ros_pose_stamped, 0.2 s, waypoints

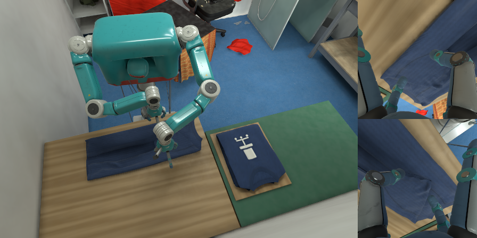R 310 48 137, 1 -2 -100, -16 99 -3, 56, tips 0 -35 123, 90 0 114, 0 35 123, -97 0 108. L 513 87 138, 1 1 -100, 14 -99 -1, 56, tips 0 35 123, 96 0 109, 0 -35 123, -97 0 108. Base. Camera 908 95 1132, -50 7 -86, 14 99 0
right_pose: {position: {x: 0.3103, y: 0.0478, z: 0.1371}, orientation: {x: -0.080, y: 0.997, z: -0.012, w: 0.002}}
right_gripper: {position: 0.0559}
right_thumb: {thumb_x: 0.0000, thumb_y: -0.0347, thumb_z: 0.1229}
right_index: {index_x: 0.0900, index_y: 0.0000, index_z: 0.1138}
right_middle: {middle_x: 0.0000, middle_y: 0.0346, middle_z: 0.1232}
right_ring: {ring_x: -0.0968, ring_y: 0.0000, ring_z: 0.1078}
left_pose: {position: {x: 0.5131, y: 0.0868, z: 0.1379}, orientation: {x: -0.997, y: -0.072, z: -0.003, w: 0.005}}
left_gripper: {position: 0.0560}
left_thumb: {thumb_x: 0.0000, thumb_y: 0.0347, thumb_z: 0.1230}
left_index: {index_x: 0.0962, index_y: 0.0000, index_z: 0.1086}
left_middle: {middle_x: 0.0000, middle_y: -0.0347, middle_z: 0.1228}
left_ring: {ring_x: -0.0965, ring_y: 0.0000, ring_z: 0.1083}
base: {forward: 0.0000, left: 0.0000, turn_left: 0.000}

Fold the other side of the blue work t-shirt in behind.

right_pose: {position: {x: 0.3107, y: 0.0544, z: 0.1373}, orientation: {x: -0.124, y: 0.992, z: -0.005, w: -0.002}}
right_gripper: {position: 0.0557}
right_thumb: {thumb_x: 0.0000, thumb_y: -0.0347, thumb_z: 0.1228}
right_index: {index_x: 0.0950, index_y: 0.0000, index_z: 0.1094}
right_middle: {middle_x: 0.0000, middle_y: 0.0347, middle_z: 0.1232}
right_ring: {ring_x: -0.0967, ring_y: 0.0000, ring_z: 0.1089}
left_pose: {position: {x: 0.5179, y: 0.0786, z: 0.1375}, orientation: {x: -0.995, y: -0.103, z: -0.002, w: 0.001}}
left_gripper: {position: 0.0559}
left_thumb: {thumb_x: 0.0000, thumb_y: 0.0348, thumb_z: 0.1230}
left_index: {index_x: 0.0964, index_y: 0.0000, index_z: 0.1084}
left_middle: {middle_x: 0.0000, middle_y: -0.0348, middle_z: 0.1228}
left_ring: {ring_x: -0.0971, ring_y: 0.0000, ring_z: 0.1077}
base: {forward: -0.0149, left: -0.0008, turn_left: 0.036}
